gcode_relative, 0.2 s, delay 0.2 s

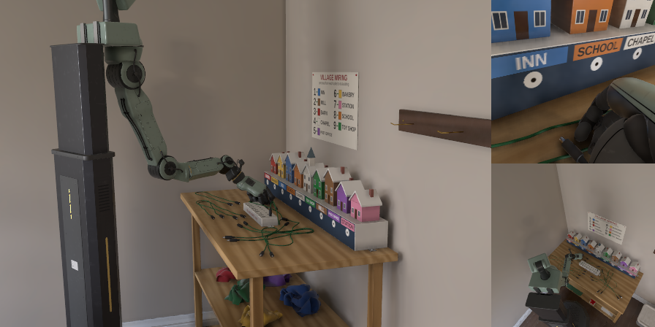R 716 -112 -1, 46 8 -88, 16 -99 0, 19, tips 22 29 129, 23 83 130, 8 52 89, -13 48 80. Base. Camera -1096 -1793 613, 70 69 -17, 70 -71 -2

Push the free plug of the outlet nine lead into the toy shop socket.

G91 G1 X0.3 Y0.2 Z-1.0 A0.0 B0.0 C0.0 S12.0
M100 (thumb) 0.0 3.0 0.0
M100 (index) 0.0 -4.0 0.0
